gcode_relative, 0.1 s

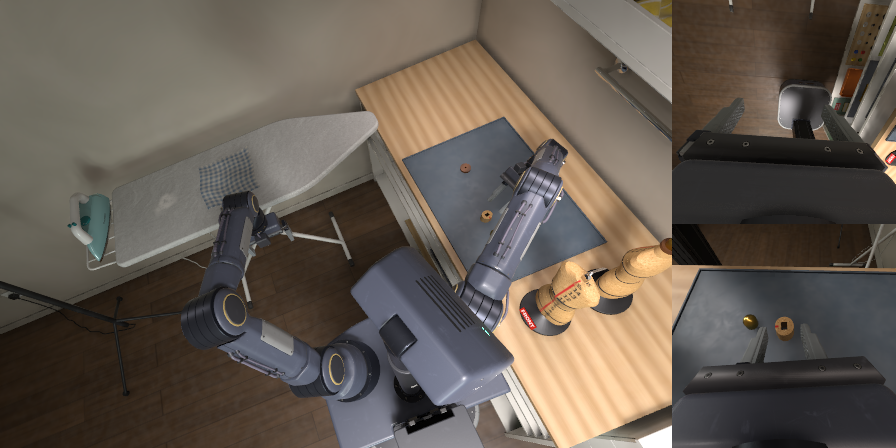R 392 -503 69, -13 76 -64, 98 17 0, 46. L 443 221 301, 0 0 -100, 0 -100 0, 110. Base. Camera -107 17 1260, 48 1 -87, -32 -93 -19

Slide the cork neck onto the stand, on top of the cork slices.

T1 G91 G1 X-0.5 Y5.1 Z-4.2
